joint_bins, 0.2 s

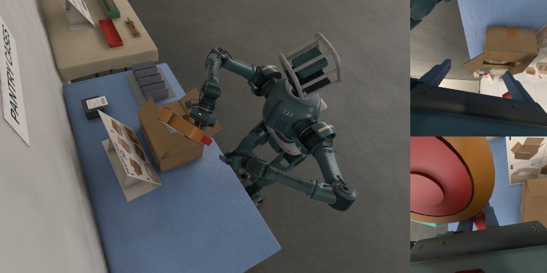R joints 117 21 -95 80 101 -63 52, 579 10 406, 48 41 -78, 26 -91 -32, 22. L joints 118 56 -115 113 142 -48 116, 416 96 290, -1 -75 -66, 99 -11 12, 110. Torso joints 364. Base. Camera 889 517 1240, -34 -48 -81, -89 45 11

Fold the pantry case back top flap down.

125 141 121 129 96 157 127 1 124 104 128 132 121 152 137 255 128 128 128 128
